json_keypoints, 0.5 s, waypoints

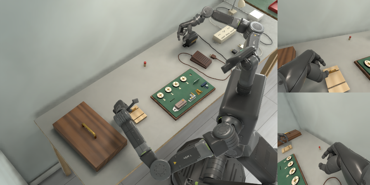R 461 -401 196, -6 69 -72, 100 10 1, 7, tips 15 31 124, 15 63 125, 6 43 74, -10 40 66, -22 39 60. L 575 145 79, -24 -52 -82, -91 42 0, 8, tips 15 -30 124, 15 -63 125, 6 -44 74, -10 -40 66, -21 -39 60. Base. Camera 191 958 1406, 23 -56 -80, -91 -41 3
{"right": {"points": [468.7, -484.4, 282.7, 447.8, -402.7, 196.2, 474.7, -400.1, 196.4], "thumb": [15.2, 30.9, 124.4], "index": [15.3, 62.7, 125.4], "middle": [6.5, 43.1, 73.7], "ring": [-9.6, 39.9, 66.0], "little": [-21.7, 39.2, 59.7]}, "left": {"points": [603.3, 208.2, 177.1, 562.1, 151.3, 78.8, 587.9, 139.4, 78.9], "thumb": [15.2, -30.1, 124.1], "index": [15.4, -63.1, 125.4], "middle": [6.4, -43.9, 74.2], "ring": [-9.9, -40.4, 66.2], "little": [-21.5, -39.2, 60.0]}, "base": [0.0, 0.0, 0.000]}

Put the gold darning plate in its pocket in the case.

{"right": {"points": [464.2, -501.3, 273.6, 466.4, -415.7, 188.5, 492.8, -420.5, 188.6], "thumb": [15.2, 30.8, 124.4], "index": [15.1, 62.6, 125.4], "middle": [6.4, 43.3, 73.0], "ring": [-9.7, 39.9, 66.0], "little": [-21.6, 39.2, 59.7]}, "left": {"points": [603.1, 208.2, 177.2, 561.8, 151.3, 79.0, 587.7, 139.4, 79.1], "thumb": [15.0, -29.9, 124.9], "index": [14.8, -63.2, 125.7], "middle": [6.4, -43.0, 73.7], "ring": [-10.2, -40.0, 66.4], "little": [-21.1, -39.7, 59.3]}, "base": [-0.1, -0.1, 0.000]}
